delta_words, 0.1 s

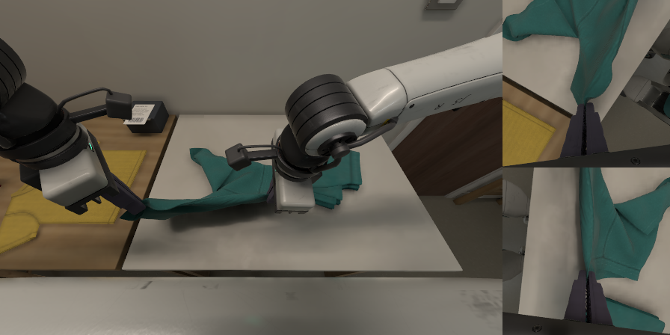R 49 368 181, -8 98 15, 0 -15 99, 3. L -227 321 140, 0 100 0, 64 0 -77, 3. Base. Head 0 54. Camera 1290, 0 81 58, 100 0 0

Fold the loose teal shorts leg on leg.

R down 10 near 6 tipnear 1 close 3 L left 1 down 10 near 8 cw 1 close 2 B500500500 E500500
